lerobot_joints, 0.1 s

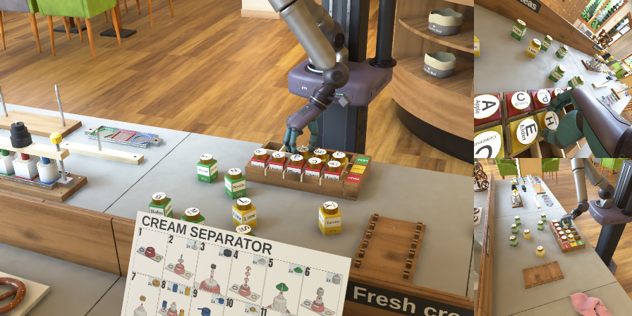R joints 20 46 54 138 76 -67 -28, 379 66 85, 1 0 -100, 79 -61 1, 33, tips 15 20 125, 24 67 126, 6 68 126, -10 43 56, -22 42 51. Torso joints 672. Base. Camera 1737 701 881, -74 -47 -48, -51 86 -5
{"j1.pos": 20.1, "j2.pos": 45.7, "j3.pos": 54.0, "j4.pos": 137.7, "j5.pos": 76.2, "j6.pos": -67.0, "j7.pos": -28.4, "grip.pos": 34, "thumb_x.pos": 15.1, "thumb_y.pos": 19.9, "thumb_z.pos": 124.6, "index_x.pos": 23.9, "index_y.pos": 67.3, "index_z.pos": 125.5, "middle_x.pos": 6.5, "middle_y.pos": 67.8, "middle_z.pos": 125.5, "ring_x.pos": -9.7, "ring_y.pos": 42.9, "ring_z.pos": 55.8, "little_x.pos": -22.0, "little_y.pos": 41.8, "little_z.pos": 50.8, "t1.pos": 671.7, "forward.pos": 0.0, "left.pos": 0.0, "turn_left.pos": 0.0}

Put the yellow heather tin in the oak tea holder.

{"j1.pos": 20.6, "j2.pos": 44.5, "j3.pos": 55.1, "j4.pos": 137.8, "j5.pos": 77.5, "j6.pos": -66.8, "j7.pos": -29.3, "grip.pos": 45, "thumb_x.pos": 15.1, "thumb_y.pos": 13.9, "thumb_z.pos": 124.5, "index_x.pos": 23.9, "index_y.pos": 75.4, "index_z.pos": 125.5, "middle_x.pos": 6.5, "middle_y.pos": 75.4, "middle_z.pos": 125.5, "ring_x.pos": -9.8, "ring_y.pos": 42.5, "ring_z.pos": 56.7, "little_x.pos": -21.5, "little_y.pos": 41.4, "little_z.pos": 51.2, "t1.pos": 671.5, "forward.pos": -0.1, "left.pos": 0.0, "turn_left.pos": 0.0}
